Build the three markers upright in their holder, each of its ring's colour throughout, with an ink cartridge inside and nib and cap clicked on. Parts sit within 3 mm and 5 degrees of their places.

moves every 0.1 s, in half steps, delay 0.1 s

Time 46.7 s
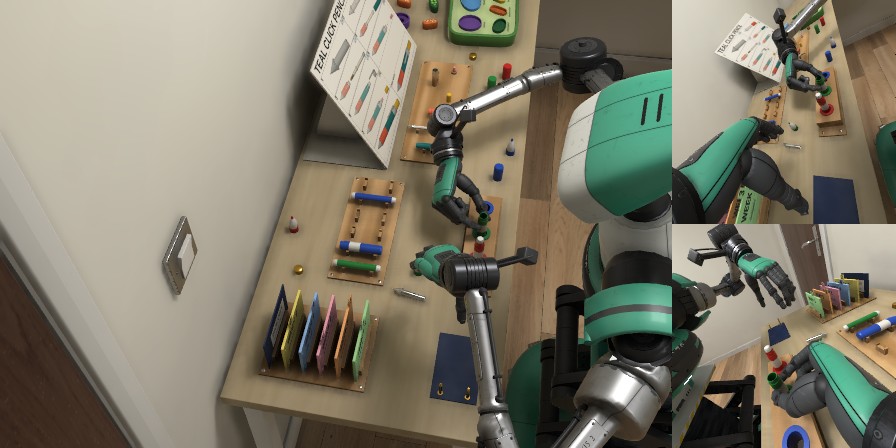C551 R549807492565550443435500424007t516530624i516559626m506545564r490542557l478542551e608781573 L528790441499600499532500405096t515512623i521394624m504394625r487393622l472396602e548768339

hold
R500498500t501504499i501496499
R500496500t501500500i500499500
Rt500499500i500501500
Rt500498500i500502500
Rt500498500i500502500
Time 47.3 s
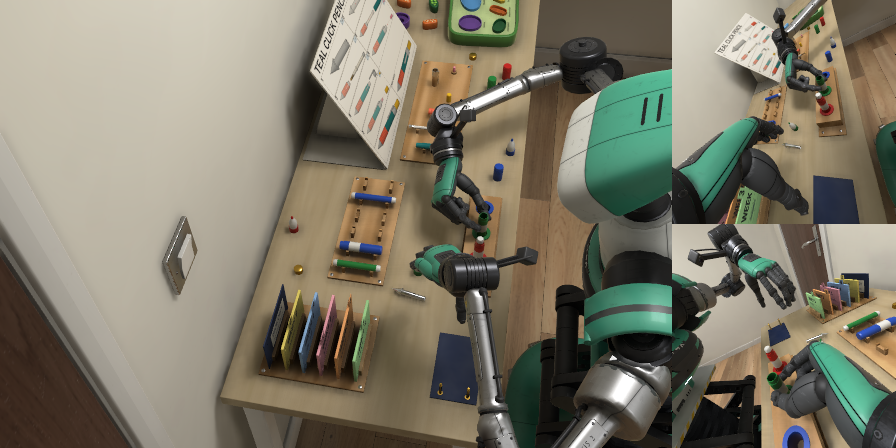C551 R549807492566550443435500424009t516529624i516561626m506545564r490542557l478542551e608781573 L528790441499600499532500405096t515512623i521394624m504394625r487393622l472396602e548768339

Rt500497500i499503500
Rt500495500i499508499m500500502r500498503l500499501
Rt499497500i499506499m500497504r500499504l501497503
Rt499500500m500498505l501498505
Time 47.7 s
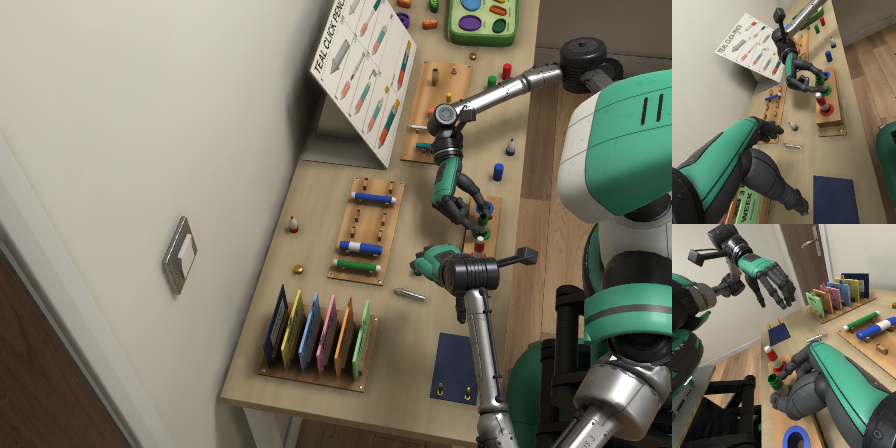C551 R549807492566550443435500424015t516525624i515566626m506545565r490541558l478541552e608781573 L528790441499600499532500405096t515512623i521394624m504394625r487393622l472396602e548768339

Ri500501500m500500503r500500502l501499503
R500494500t500498500i500503500m500500502r500500502l500500502
R500488500m500500502r500500502l500500502
R500476500501500502500m500500502r500500502
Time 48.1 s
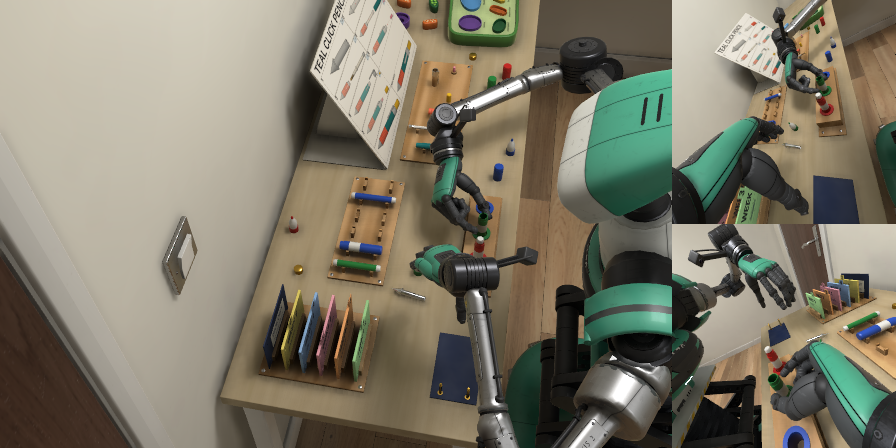C551 R549806492566550443435500424017t515524624i515569625m507543569r490541562l478539556e608781573 L528790441499600499532500405096t515512623i521394624m504394625r487393622l472396602e548768339

R499464498t500499500m500500502r500500502
R493458496504498505500m500500502r500500502l501500502
R483460492505494511500m500500502r500500502
R470470488509492518500m500500502
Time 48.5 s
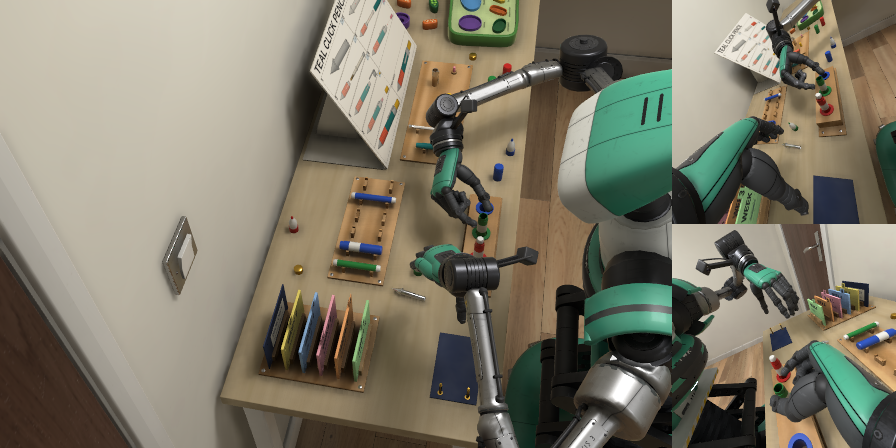C551 R548800491565553445435499424019t515523624i515571625m507543571r490541564l479539558e607780574 L528790441499600499532500405096t515512623i521394624m504394625r487393622l472396602e548768339

R458480483511490524500m500500502r500499501l500500501e446510486
R450490479514488527500m500501502r500499501e436510481
R448496477515486531500
R445500476516484533500
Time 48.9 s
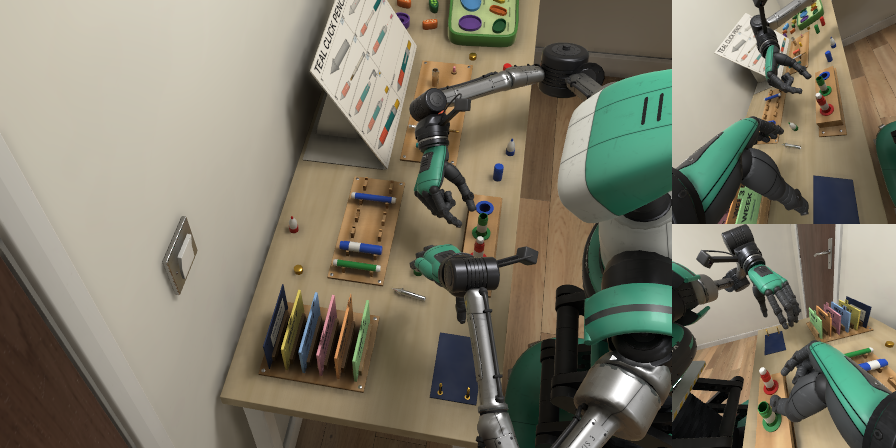C551 R539797488558567454442495419019t515523624i515571625m507543574r490540566l479539560e597782571 L528790441499600499532499405096t515512623i521394624m504394625r487393622l472396602e548768339

R445502476516484533500
R447504475517486532500
R448504477517486532500
R448504477516486533500
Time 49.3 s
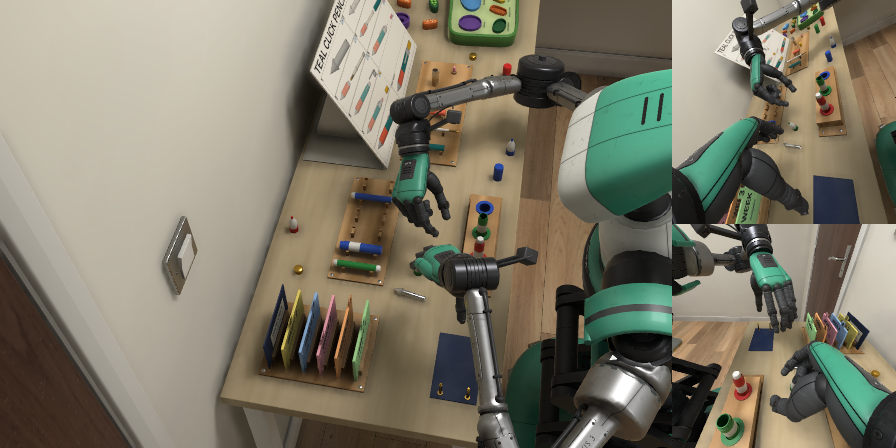C551 R527798484546583469453493412020t515523624i515571625m507544574r490540566l479539560e584784565 L528790441499600499532499405096t515512623i521394624m504394625r487393622l472396602e548768339

R448506477516486533500
R450508477516486533500
R450510477516486535500
R450512477516486535500
